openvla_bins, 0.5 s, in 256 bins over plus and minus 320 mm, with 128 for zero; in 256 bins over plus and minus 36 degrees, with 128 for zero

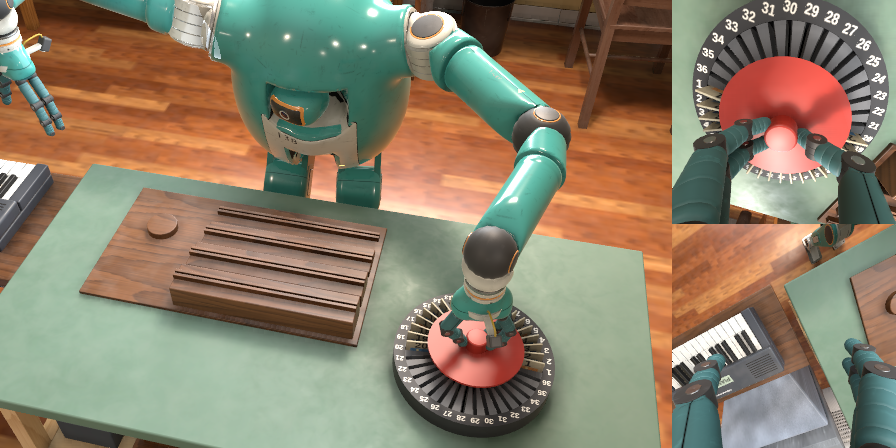R -591 -217 1404, -1 70 71, 80 43 -42, 126, tips 0 -75 146, 12 74 147, -12 74 147. L 224 184 1169, 6 62 78, -100 9 1, 25, tips 0 20 144, 12 -22 146, -12 -22 146. Base. Camera 1039, 0 -70 -71

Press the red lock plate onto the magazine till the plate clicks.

128 128 128 128 128 128 255 128 128 128 128 128 128 128 128 128 128 130 130 128 128 128 21 128 128 128 128 128 128 128 128 128 128 128 128
